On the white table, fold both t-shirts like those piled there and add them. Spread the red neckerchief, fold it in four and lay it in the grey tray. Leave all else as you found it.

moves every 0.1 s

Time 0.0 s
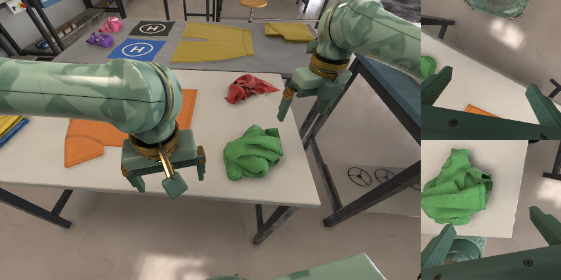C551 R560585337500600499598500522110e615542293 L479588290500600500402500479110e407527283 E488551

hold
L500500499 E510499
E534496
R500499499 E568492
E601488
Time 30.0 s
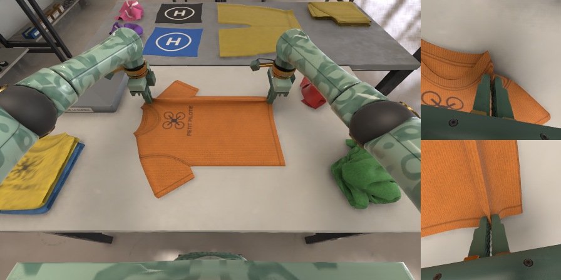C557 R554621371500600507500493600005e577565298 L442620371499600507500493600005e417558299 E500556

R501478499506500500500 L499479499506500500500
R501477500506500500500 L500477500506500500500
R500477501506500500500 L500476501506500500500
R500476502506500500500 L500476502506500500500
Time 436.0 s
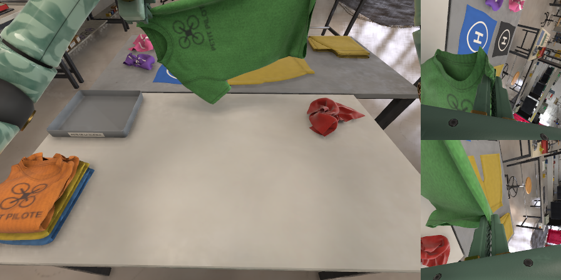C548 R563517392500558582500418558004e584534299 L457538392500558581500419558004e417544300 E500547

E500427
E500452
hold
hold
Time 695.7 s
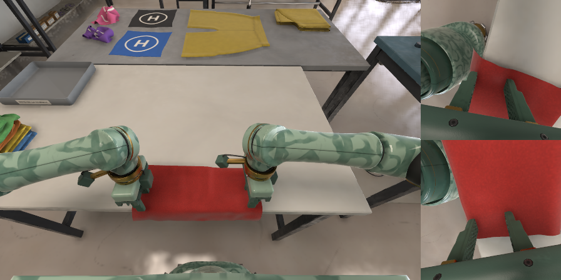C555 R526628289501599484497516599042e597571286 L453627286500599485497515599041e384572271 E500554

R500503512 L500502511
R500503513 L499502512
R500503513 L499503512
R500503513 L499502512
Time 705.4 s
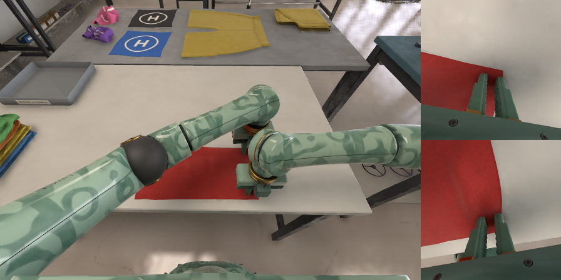C555 R528629293500600500600500501013e600563288 L529628327501600501600499501013e467574289 E500554

R500503500
hold
R500503500500500500496 L499503500500500500497
L499503500500500500505
L498503500499500500509
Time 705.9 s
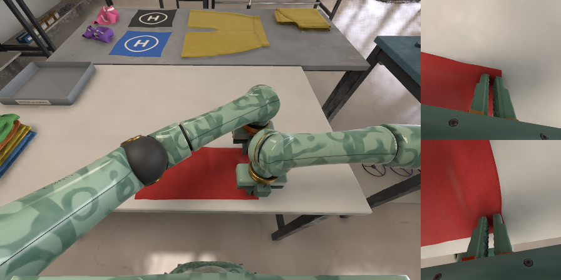C555 R528629293500600500600500501009e600563288 L529628327501600501600499501008e467574289 E500554

hold
R500502500500501500497 L498503500500500501497
hold
R500500500500500500505 L500500500500500500505
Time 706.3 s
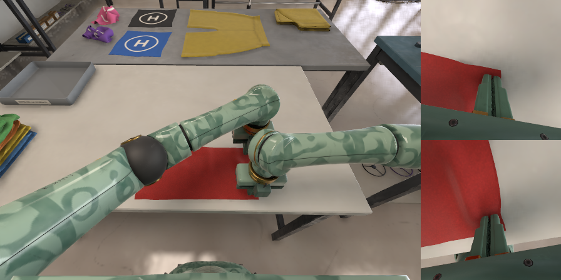C555 R528629293500600500600500500002e600563288 L529628327501600501600499501002e467574289 E500554

hold
hold
hold
hold
hold
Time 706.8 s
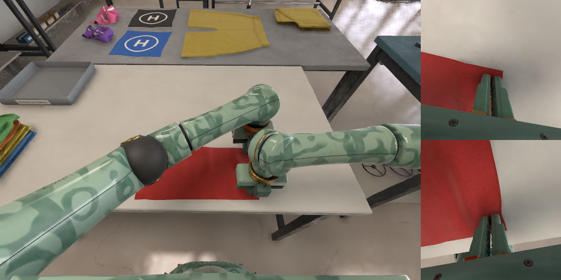C555 R528629293500600500600500501005e600563288 L529628327501600500600499501005e467574289 E500554

R500493500 L499493500500500500504
R500486500500500500509 L499486500500500501509
R499483499 L499482499
R498484499500500500507 L498483498500500501506
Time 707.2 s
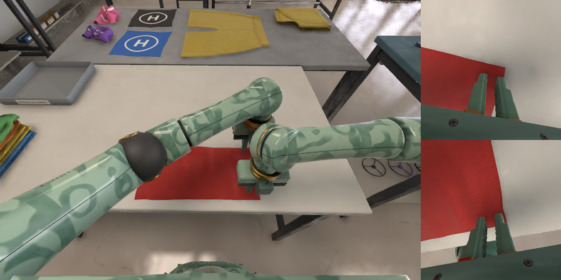C555 R528623293500600500600500501020e600560289 L529623327500600500600500501020e466573290 E500554

R495487499 L495487499
R492490499500499499506 L492490500499500500506
R487491499 L486491500
R481492499500500500506 L482491499500500500506
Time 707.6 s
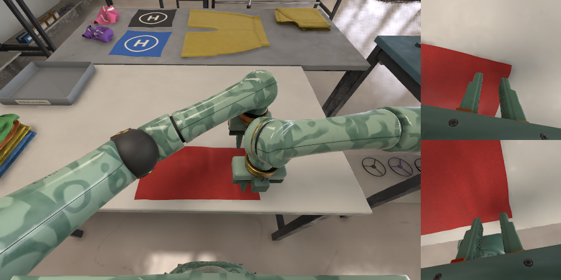C555 R525619293500600500600500502026e597557292 L525619327500600500600500502026e462572291 E500554

R476493499 L477492499
R474494499500500500506 L474494499500500500506
R473495500 L473496500
R472496499500500500503 L473497500499500501503
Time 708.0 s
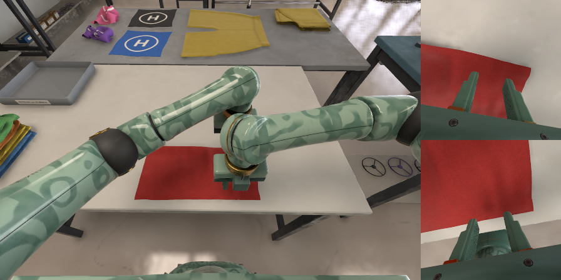C555 R513617293500600500600499501041e586555298 L514616327500600501600500502041e452574293 E500554

R474498499 L474498499
R476499500e478503506 L476499499
R478500499e480506504 L478501499500500500500
R479502499500500501503 L479502499500500500503
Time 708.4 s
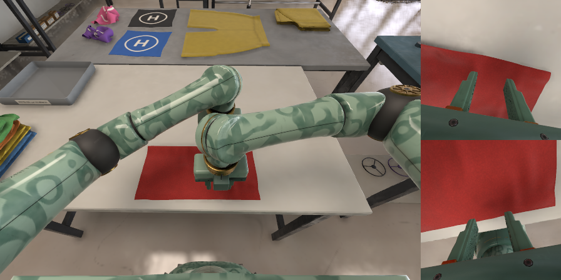C555 R503617292500600500600500501044e576556301 L504616326500600500600500502044e442576294 E500554

R479503499 L479503499
R480504499 L480504500
R481504499 L481504500
R483505499 L482505499
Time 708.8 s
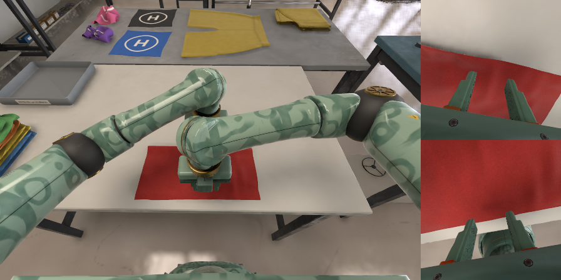C555 R495618292500600500600500501044e567557302 L495618326500600500600500501044e434577293 E500554

R484505499 L484505499
R486505500500500500503 L486506499500500500503
R491503500 L491503499
hold
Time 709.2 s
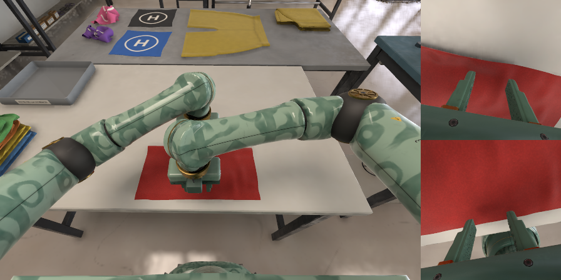C555 R490620292500600500600500501047e562558302 L491619326500600500600500501047e429579291 E500554

hold
L500500500
L500500500
hold
hold
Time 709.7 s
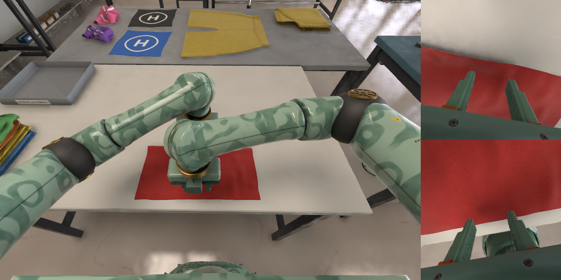C555 R490620292500600500600500501047e561559302 L491620326500600500600500501047e429579291 E500554

R500502500 L500502499e502505497
R499506500 L499505499
R499508499 L499508499
R500508499 L499508500
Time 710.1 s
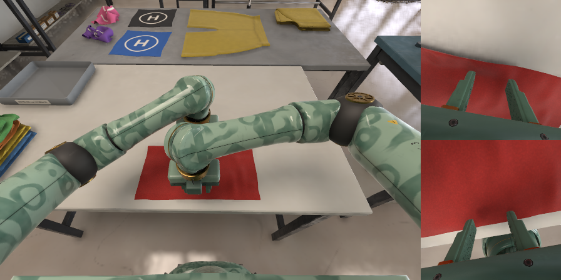C555 R490623292500600500600500501047e561560301 L490622326500600500600500501047e429581290 E500554

R500508499 L500509499
R500509500 L500509499
R499508499 L499508500
R499507499 L499506500
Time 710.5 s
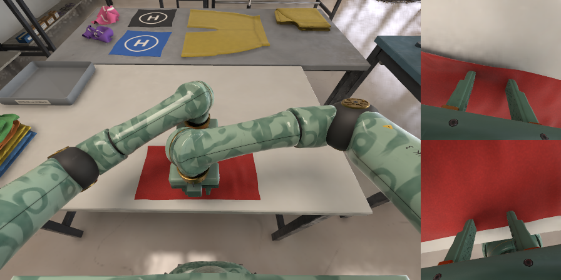C555 R490626292500600500600500501047e561563300 L490626326500600500600500501047e429583289 E500554

L500504499
R500501500
hold
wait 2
R500501499 L500501500
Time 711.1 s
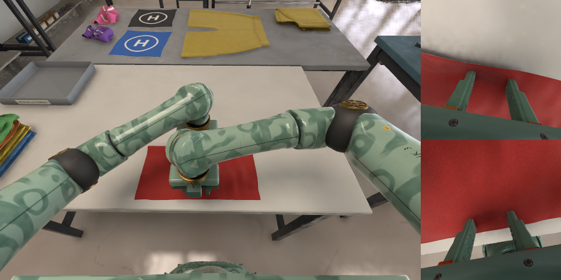C555 R490627292500600500600500501047e561563300 L490626326500600500600500501047e430584288 E500554

R500502499
R500503500 L500502500
R500503500 L500502499
R500504500 L500503499
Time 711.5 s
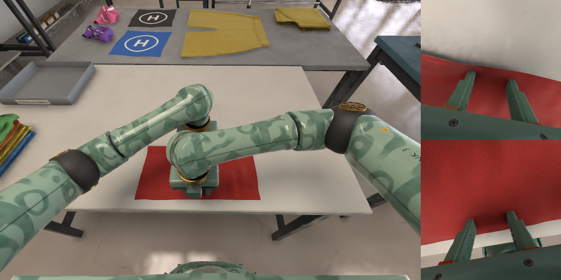C555 R490629292500600500600500501047e561564300 L490628326500600500600500501047e430584288 E500554

R500504500
R500504499500500500497 L500502500
R500504499500500500509 L500503500
L500503500
R500503500 L499503500
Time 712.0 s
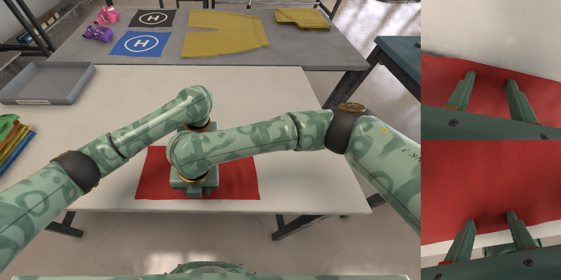C555 R490629292500600500600500501047e561564300 L490628326500600500600500501047e430585288 E500554

hold
R500503500500500500492 L499503500499500500493
R501503500500500500504
hold
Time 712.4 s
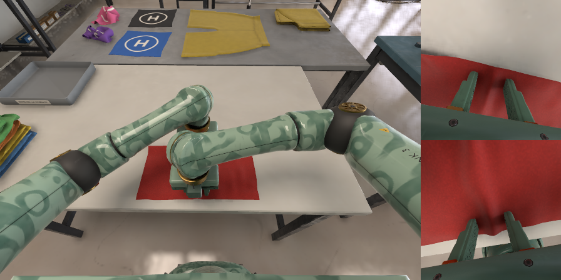C555 R490629293500600500600500502040e561564300 L490628326500600500600500501040e430585288 E500554

hold
R500503499500500500494 L500503499500500500494
hold
hold
R501503500
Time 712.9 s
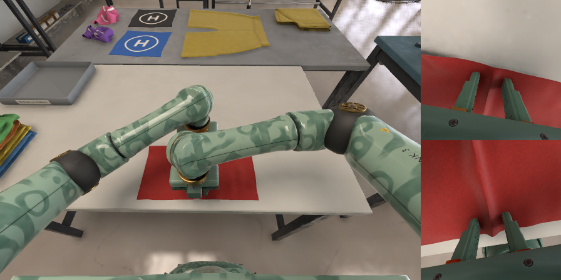C555 R490629292500600500600500502034e561564300 L490628326500600500600500501034e430585288 E500554

R501502500500500500494 L500502499500500500494
hold
R500503500500500500494 L500503500500500500494
hold
